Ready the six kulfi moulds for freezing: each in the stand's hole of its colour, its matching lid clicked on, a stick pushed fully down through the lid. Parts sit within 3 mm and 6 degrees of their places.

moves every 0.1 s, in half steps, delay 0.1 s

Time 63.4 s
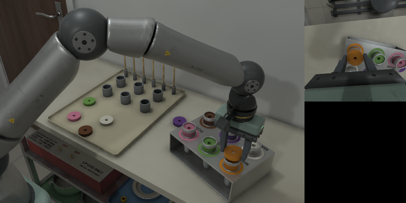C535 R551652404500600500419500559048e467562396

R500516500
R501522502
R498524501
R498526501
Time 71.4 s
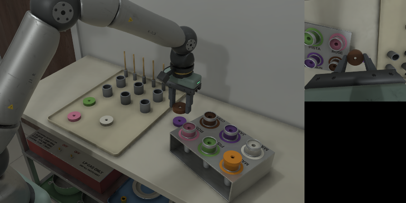C535 R523651454499600500419500559047e450554413

R592492488
R576502490
R550510494
R528514496
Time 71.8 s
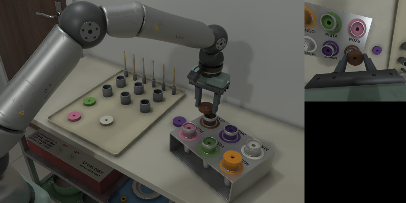C535 R541650452500600500420500559047e462565415

hold
R502502499
hold
hold
R501510502
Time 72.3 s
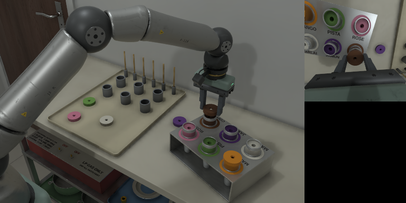C535 R544652451500600500419500559047e465568415

R501518502
R500522500
R498522501
R500526500
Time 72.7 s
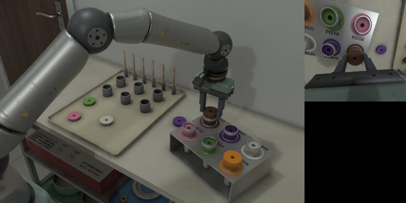C535 R544655452500600500419500559047e466569415

R500528500
R500522500
hold
R500512500
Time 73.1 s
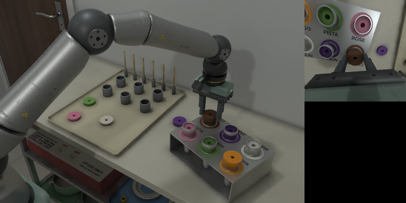C535 R544657452500600500419500559047e466569416

R500504500
R500502500
hold
hold
R500500500500500500519
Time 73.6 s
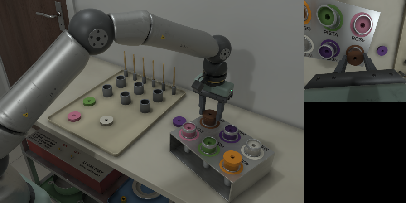C535 R544657452500600500419500559047e466569416

R500496500
R500482500
R501462502
R492434509
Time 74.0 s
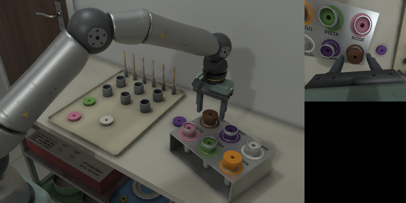C535 R544655452500600500419500559066e466569415

R481424522
R460460547
R442512567
R441550569
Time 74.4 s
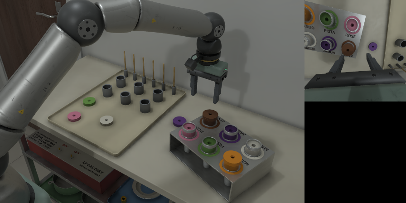C535 R537644459500600500419500559066e461564416

R449570561
R456588550
R464594542
R472588533
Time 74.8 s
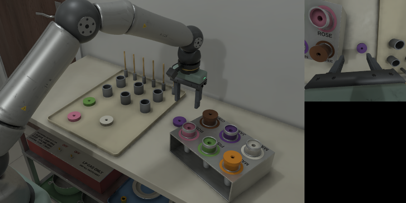C535 R526661472500600499420500559066e457566424

R480578525
R488556516
R494534508
R497514503
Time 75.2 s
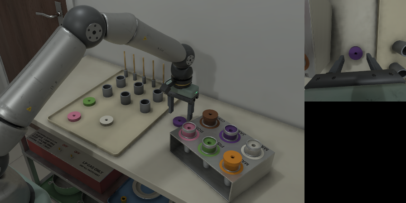C535 R522676477500600500419500559066e459572429

hold
hold
hold
hold
R501514498
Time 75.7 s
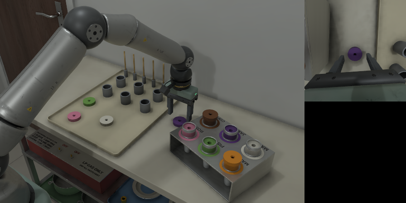C535 R522677477500600500419500559066e459573430

R501526498
R500530500
R500524500
R500514500
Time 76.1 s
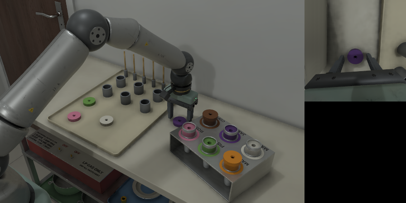C535 R522682477500600500419500559066e461575431

hold
R500500500
hold
R500500500500500500460
R500500500500500500460
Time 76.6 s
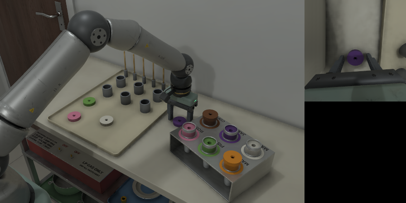C535 R522683477500600500419500559066e461576431

R500500500500500500460
R500500500500500500490
R500498500500500500490
R500486500500500500490
R500468500
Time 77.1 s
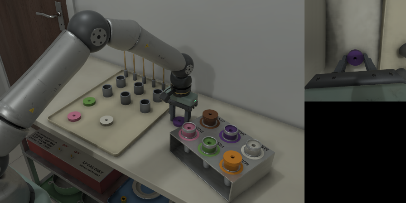C535 R522683477500600500419500559048e461575431

R501442498
R506420492
R517412479
R526416467
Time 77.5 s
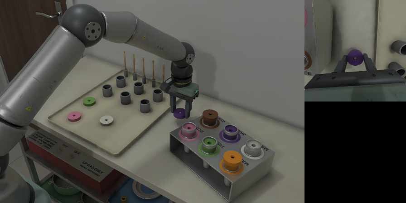C535 R523671476500600500419500559048e458570428

R534422459
R540426451
R547444440
R555462432
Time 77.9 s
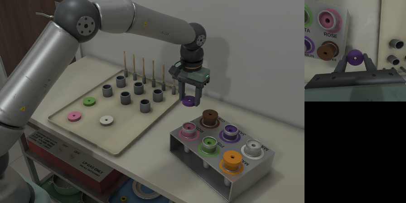C535 R530653467500600500419500559048e458565421

R560482428
R562496426500498500500
R561502424
R559504425
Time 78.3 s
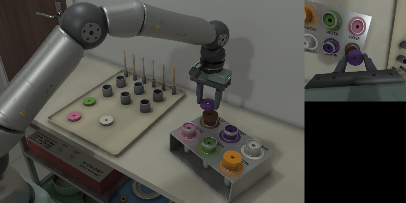C535 R543648451500600500419500559048e464566414

R552508435
R541516448
R526518467
R514516483
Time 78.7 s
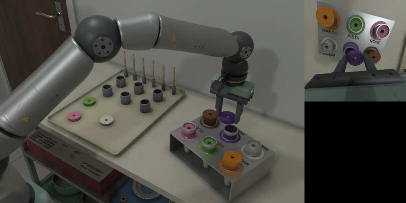C535 R554650437500600500419500559048e471571408

R505510494
hold
hold
hold
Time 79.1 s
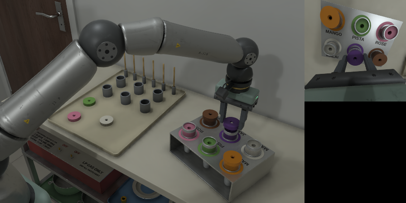C535 R556652434500600500419500559048e472573407

R500508500
R500518500
R502522501
R501522502
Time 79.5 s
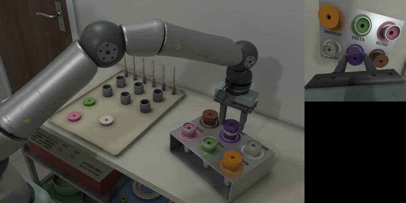C535 R556655434500600500419500559048e473573408

R500526500
R500530500
R500524500
R500522500
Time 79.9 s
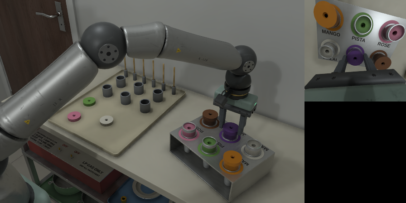C535 R556657435501600500419500559048e474574408

R500514500
R500506500
R500504500
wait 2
R500502500500500500518
R500498500
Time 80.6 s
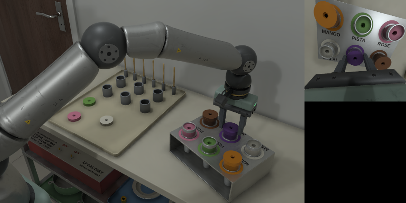C535 R556657435500600500419500559048e473574408

R500484500
R498462501
R491434505500502500500
R479422514500506500500
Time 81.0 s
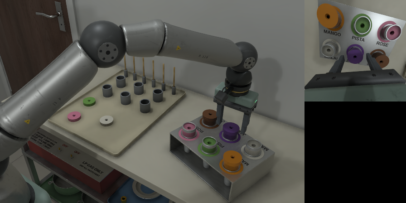C535 R556653435500600500419500559066e472573407

R451448533500510500500
R423488549501516502500
R410510555500518500500
R410520555500518500500
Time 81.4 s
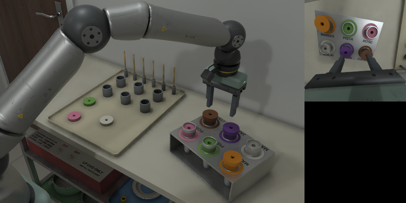C535 R546643441500600500424500565066e463564409

R410524557501518502500
R412524557501518502500
R412524555500518500500
R412524555500518500500
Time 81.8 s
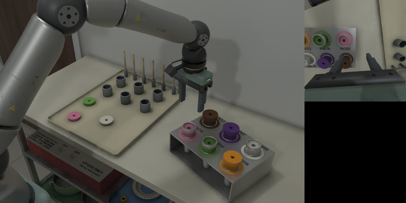C535 R526648454500600501434500575066e451556414

R410524555500520500500
R410524555500520500500
R412524557501518502500
R412524557501518502500
